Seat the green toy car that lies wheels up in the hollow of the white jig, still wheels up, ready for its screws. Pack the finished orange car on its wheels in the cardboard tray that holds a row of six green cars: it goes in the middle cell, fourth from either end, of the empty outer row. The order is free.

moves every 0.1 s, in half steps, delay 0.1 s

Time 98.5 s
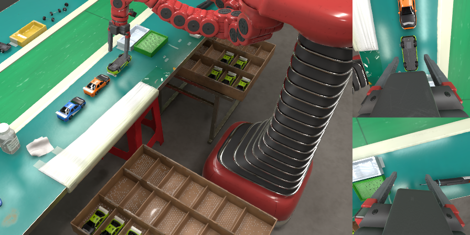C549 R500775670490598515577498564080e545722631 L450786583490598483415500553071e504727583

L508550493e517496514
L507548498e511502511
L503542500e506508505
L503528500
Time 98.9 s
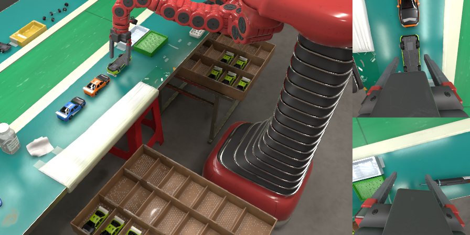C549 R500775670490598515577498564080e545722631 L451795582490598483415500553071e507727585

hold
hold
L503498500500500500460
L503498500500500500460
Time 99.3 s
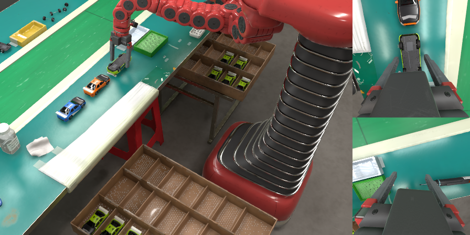C549 R500775670490598515577498564080e545722631 L451798582489598483415500553071e507728585

L501498498500500500460
L503498500500500500460
L503498500500500500490
L503498500500500500490
L503498500500500500490
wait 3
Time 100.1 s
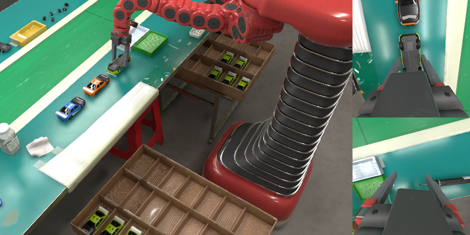C549 R500775670490598515577498564080e545722631 L451798582489598483415500553051e507728585

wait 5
L502476501500502500500
L502454507500506500500e499470512
L505432519499524502500e512452520
L508426535500546500500e515466517
L508440545500570500500e519492505
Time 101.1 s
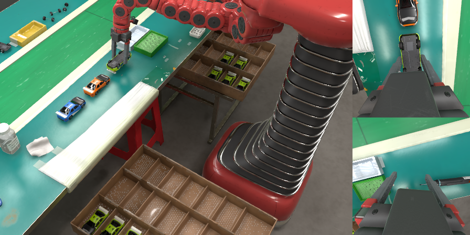C549 R500775670490598515577498564080e545722631 L451792583489598484417500556051e508724586

L507464546499586502500e515526491
L508484552499596502500e512536484
L509494553499600502500e506538479
L511494557500602500500e497532475
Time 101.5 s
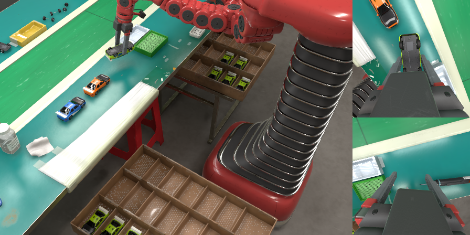C549 R500775670490598515577498564080e545722631 L452785591482598490448499586051e512725586

L514498557498602499500
L513498558498602499500
L513500558500602500500
L514498560501600498500
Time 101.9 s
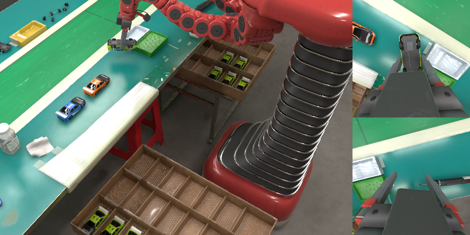C549 R500775670490598515577498564080e545722631 L453785600480598500504501600051e511730582

L517500556501600498500e478512493
L518500558501600498500e479504507
L515500558502600501500e490490523
L515500558502600501500e496474540
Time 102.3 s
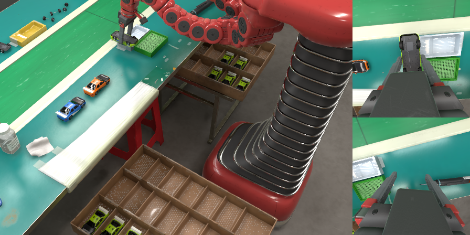C549 R500775670490598515577498564080e545722631 L456785610484598511557500582051e508732581

L517498556502600501500e498458552
L519502556499602502500e498448557
L519500556500602503500e494432556
Re497500500 L521502555500602503500e483424553
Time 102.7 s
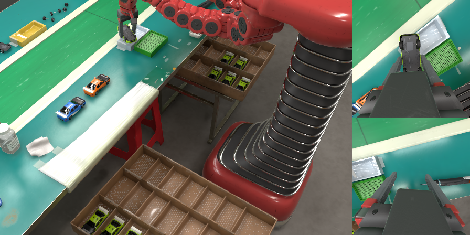C549 R500775670490598515577498564080e545722631 L458786619493598519592499538051e507727587

Re497500500 L519500553500600503500e471434540
Re497500500 L519498550500594503500e461454527
L514498544500586503500
L512502533500572500500
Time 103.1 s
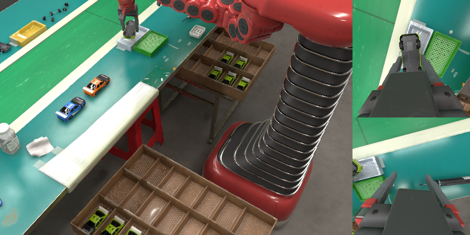C549 R500775670490598515577498564080e545722631 L461786629503598520598500482051e504716595

L510498526502556501500
L509498512502534501500
hold
hold
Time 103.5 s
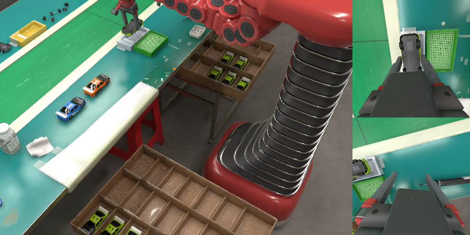C549 R500775670490598515577498564080e545722631 L462787634509598517586500449051e497714596

L505498497
hold
hold
hold
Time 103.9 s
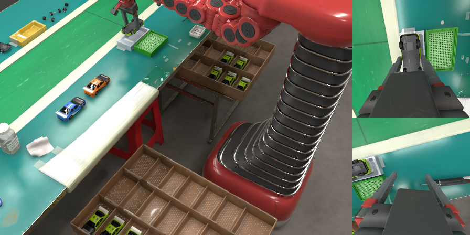C549 R500775670490598515577498564080e545722631 L462787634510598517585501447051e497714596

L504496498
R503498500 L505498497
L506506492
Re495502503 L509520489e503510500
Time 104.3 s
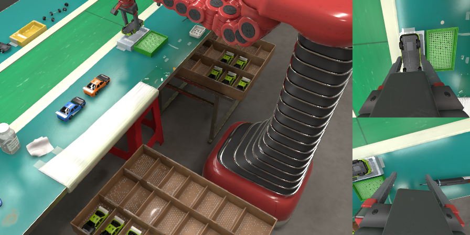C549 R500775670490598515577498564080e545721631 L462787634510598517585501447051e497714596

L507528488
R503498500 L507530491
L504528495500500500500
L502526497
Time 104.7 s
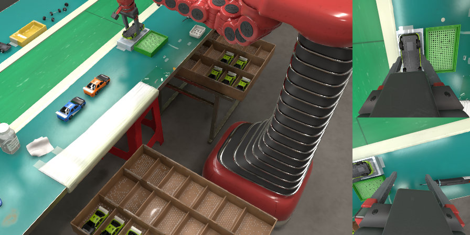C549 R500775670490598515577498564080e545722631 L463792633510598517585500447051e498716596

L502522497
R501498498 L504514498
L504506498
L504502498500498500510
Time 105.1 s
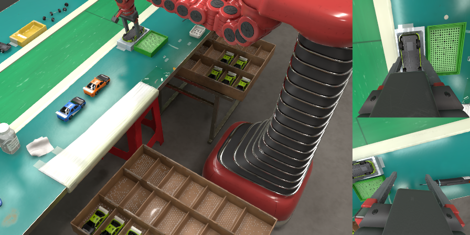C549 R500775670490598515577498564080e545722631 L463796633510598517585500447051e497719596

L504498498500500500508
R503498500
L504500498500500500500
hold
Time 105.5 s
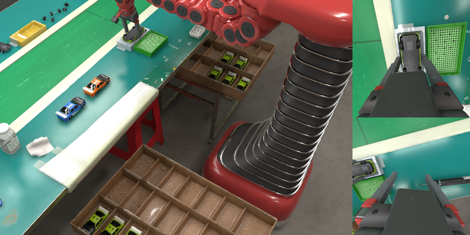C549 R500775670490598515577498564080e545722631 L462796633511598517585500448059e497719595

hold
hold
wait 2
L504478495500498500500
L502456491500494500500
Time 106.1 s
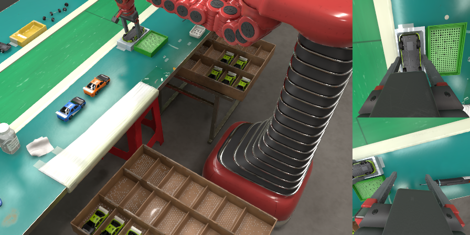C549 R500775670490598515577498564080e545722631 L463796633510598517585500448059e497719595

L493434474502478501500
L485428455502462501505
L480444441503442500500e523476475
Re497498498 L478468434501428498509e524508470
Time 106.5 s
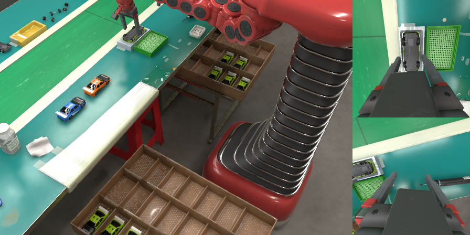C549 R500775670490598515577498564080e545722631 L461788630508598519590501456059e500713595

L474484433501418498500
L474494433501418498500
Re494500501 L482496452500440500500e512516479
Re494500501 L491496473e504524485
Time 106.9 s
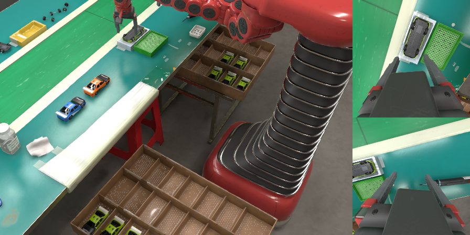C549 R500775670490598515577498564080e544721631 L457784619500597522600500497068e504713589

Re494500501 L496498489e496532492
R501498498 L502500497500498500504e493534492
L496500486500482500500e499514494
L487498464501456498500
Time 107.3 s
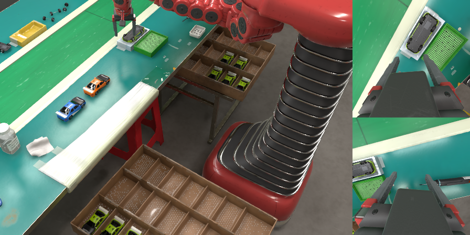C549 R500775670490598515577498564080e544721631 L455784616497598522599500512068e505718587

L478498444503432500500
L472496432502420501500e514508476
R503498500 L471498431502422501500e510526465
L472498435502430501500e498548458
